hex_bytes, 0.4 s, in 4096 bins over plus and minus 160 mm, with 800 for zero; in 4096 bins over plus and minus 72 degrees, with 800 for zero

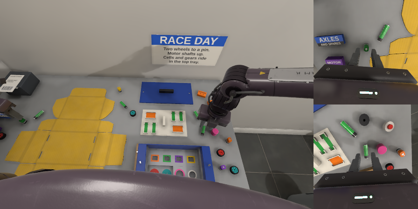R 219 584 265, 0 100 0, 95 0 -32, 29. L -646 584 312, 0 100 -1, 98 0 -20, 30. Base. Head 7 57. Camera 640, 0 84 54, 100 0 0

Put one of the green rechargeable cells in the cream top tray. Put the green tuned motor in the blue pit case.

800800800800800800BD77F87F07FE7FE7FE7F1B94800800800800800
